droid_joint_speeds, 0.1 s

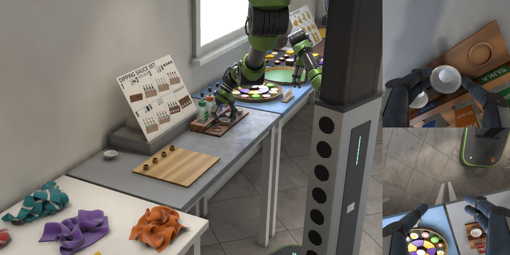R joints 21 -5 129 -34 -99 -134, 386 -403 196, 0 0 -100, -17 98 0, 70, tips 0 -44 146, 12 43 146, -12 43 147. L joints -37 38 41 -36 -92 -69, 576 -74 37, -1 -3 -100, 32 95 -3, 49, tips 0 33 145, 12 -32 146, -12 -33 146. Torso joints 693. Base. Camera -1006 1485 968, 70 -59 -40, -65 -76 -1

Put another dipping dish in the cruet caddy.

[0.00, -0.01, 0.01, 0.00, 0.00, 0.00, 0.45, 0.000, 0.000, 0.000, 0.000, 0.000, 0.000, 0.000, 0.000, 0.000, 0.00, -0.07, 0.23, -0.01, -0.12, -0.10, 0.59, 0.000, 0.017, 0.001, 0.000, -0.014, 0.000, 0.000, -0.014, 0.000, 0.000, 0.000, 0.000, 0.00]
